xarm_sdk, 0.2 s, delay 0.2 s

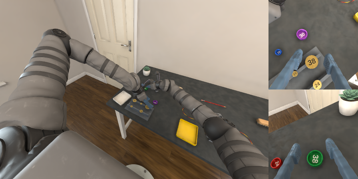R 715 223 62, 42 73 -53, 87 -50 0, 60. L 504 124 82, 33 -39 -86, -76 -64 0, 52. Camera 94 37 592, 65 33 -68, 45 -89 0
right.set_servo_cartesian([714.5, 222.7, 62.0, 180.0, -57.9, 60.1])
right.set_gripper_position(410)
left.set_servo_cartesian([503.7, 124.5, 82.3, 179.9, -30.7, -49.8])
left.set_gripper_position(355)

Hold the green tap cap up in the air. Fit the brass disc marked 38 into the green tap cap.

right.set_servo_cartesian([713.1, 223.2, 35.2, 179.9, -57.8, 60.1])
left.set_servo_cartesian([503.8, 124.5, 55.5, 179.9, -30.7, -49.8])
